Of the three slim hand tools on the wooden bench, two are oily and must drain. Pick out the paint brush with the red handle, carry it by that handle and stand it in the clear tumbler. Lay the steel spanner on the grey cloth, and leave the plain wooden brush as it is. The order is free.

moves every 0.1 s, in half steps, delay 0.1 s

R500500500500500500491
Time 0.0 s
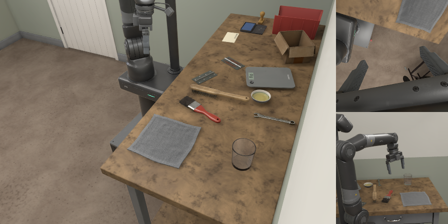C542 R468631491491599489510490401110e440572593

R513504496500502498500
R534512491499504494483
R561522485499506492500
R586530479500508488483
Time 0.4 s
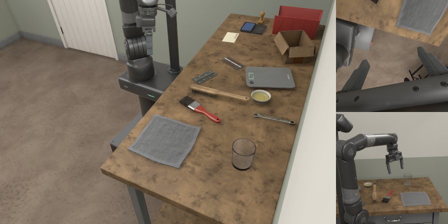C542 R473632490493599489507489401097e440572592

R601536473500510486500
R603538473498510484491
R603538473498510484500
R603536473498510484491
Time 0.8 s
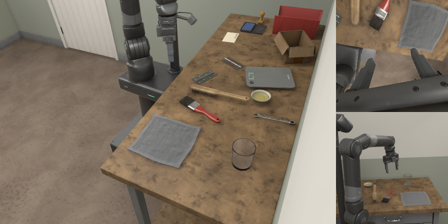C542 R492639485501599489500489401076e444571581

R603538473498510484500
R603538473499510482492
R605536473499510482500
R605536473498512484491
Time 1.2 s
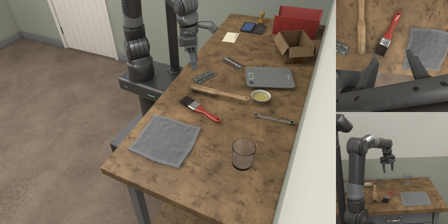C542 R517649479514598488490489401059e450572569

R603536471498512484500
R603536471499510482491
R603536473499510482500
R603536473498510484500
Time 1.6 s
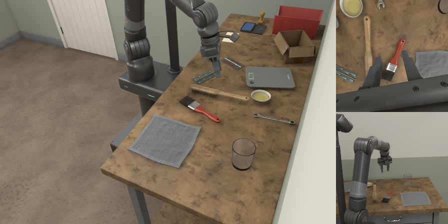C542 R537656475523596487481491402042e458576556

R603538471498510484500e550526451
R601540471498510484500
R601546473496510483500
R597550472496512483500
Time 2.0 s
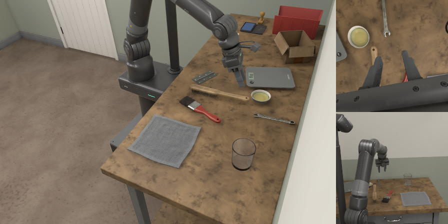C542 R560665470533593484473494404042e469582544

R593554472498512484500
R587562473498510484500
R577570475498508484500
R566576476498508484500
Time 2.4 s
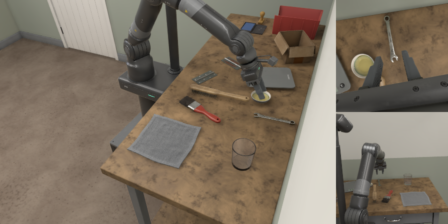C542 R581677464543588481464497407042e481591534

R549570481498508488500
R528554488497506491500
R513530494
R503512496
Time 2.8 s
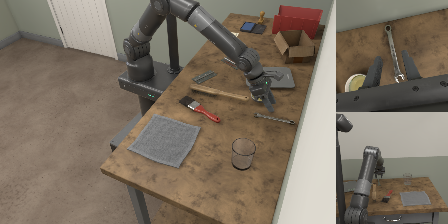C542 R592691461549584478459500409042e489599527

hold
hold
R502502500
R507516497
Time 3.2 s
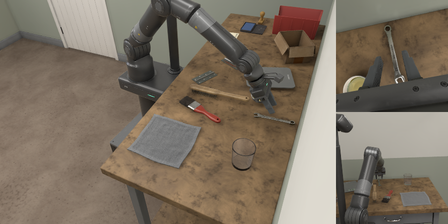C542 R592693460550584477459500409042e489600527

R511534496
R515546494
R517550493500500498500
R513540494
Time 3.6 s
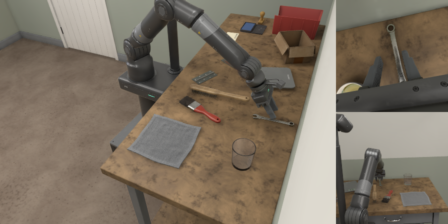C542 R595701459550584477459500409042e492603525

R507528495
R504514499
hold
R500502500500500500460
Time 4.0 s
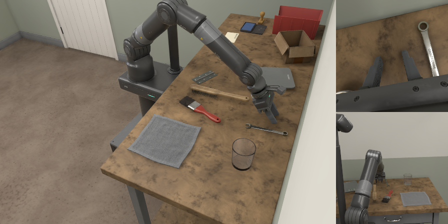C542 R596706459550583477459500409042e494607522

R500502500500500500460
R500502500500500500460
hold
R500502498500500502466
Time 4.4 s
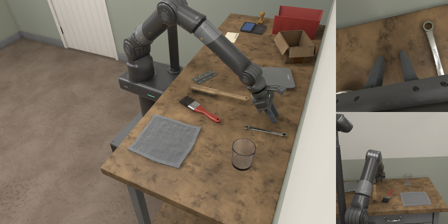C542 R596706459550583478459501409029e494607522

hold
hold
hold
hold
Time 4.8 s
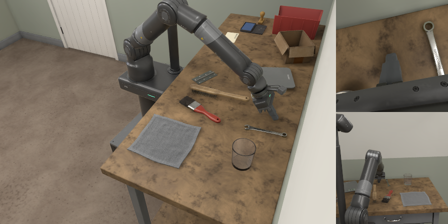C542 R597706459550584478459500409000e495607522

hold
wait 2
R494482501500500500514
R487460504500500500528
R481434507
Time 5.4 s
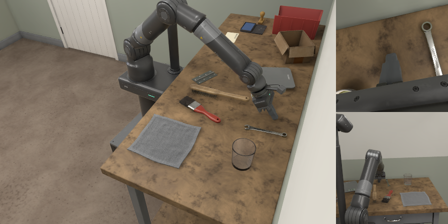C542 R596703459550584478459500409000e494606522

R471424502500500500540
R459434480500498500540
R450460456500498500533
R448492440500496500500
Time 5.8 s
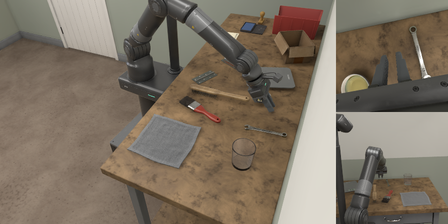C542 R588690456550584478459500409023e486599525

R455514439e475518462
R467526451502498500500e489520468
R486524474500498500500
R496516487
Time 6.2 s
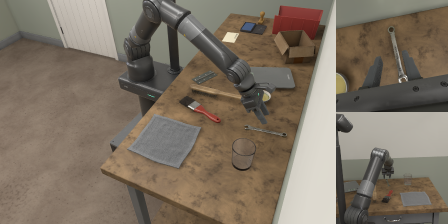C542 R580693444551584479461501408042e481602518

hold
hold
hold
R505516497
R511534496
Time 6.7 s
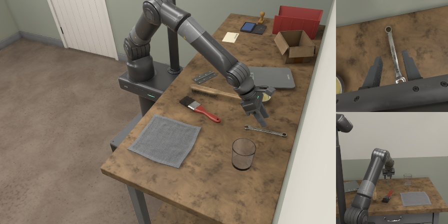C542 R580694443551584479462500408042e481603517

R515546494
R515544492
R511538494
R507524497
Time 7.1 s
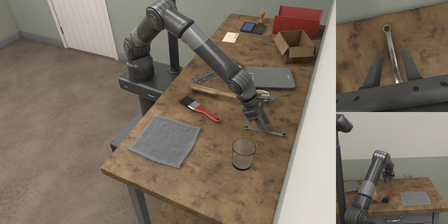C542 R582701442550584479462500408042e484608513

R504512499
hold
hold
R500502502500500500460
